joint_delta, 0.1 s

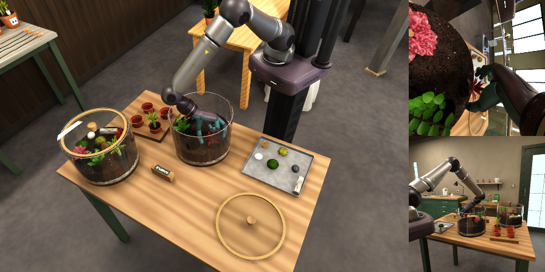R joints -6 55 -10 78 -140 -87 -16, 517 113 126, 13 50 -85, -97 25 0, 74, tips 15 2 124, 24 91 126, 6 92 125, -10 40 66, -21 39 59. Torso joints 784. Base. Camera 924 678 930, -36 -55 -75, -81 59 -4

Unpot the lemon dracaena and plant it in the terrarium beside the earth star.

R495472496508498486515500t500500500i500500500m500500500r500500500l500500500 B500500500
